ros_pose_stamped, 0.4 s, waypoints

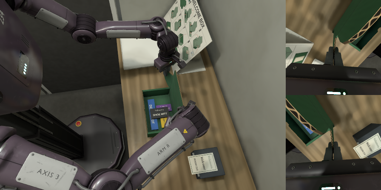R 559 -195 971, 5 7 -100, 83 -56 0, 2. L 584 98 972, 4 -7 -100, -91 -42 0, 2. Base. Camera 404 -370 1775, 5 42 -91, 98 -19 -3
right_pose: {position: {x: 0.5587, y: -0.1953, z: 0.9711}, orientation: {x: -0.883, y: -0.467, z: -0.037, w: 0.018}}
right_gripper: {position: 0.0021}
left_pose: {position: {x: 0.5837, y: 0.0980, z: 0.9718}, orientation: {x: 0.842, y: -0.538, z: 0.036, w: 0.022}}
left_gripper: {position: 0.0021}
base: {forward: 0.0000, left: 0.0000, turn_left: 0.000}

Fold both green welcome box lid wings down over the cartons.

right_pose: {position: {x: 0.5436, y: -0.1893, z: 0.9697}, orientation: {x: -0.915, y: -0.400, z: -0.060, w: 0.004}}
right_gripper: {position: 0.0000}
left_pose: {position: {x: 0.5668, y: 0.0941, z: 0.9701}, orientation: {x: 0.877, y: -0.477, z: 0.057, w: 0.012}}
left_gripper: {position: 0.0000}
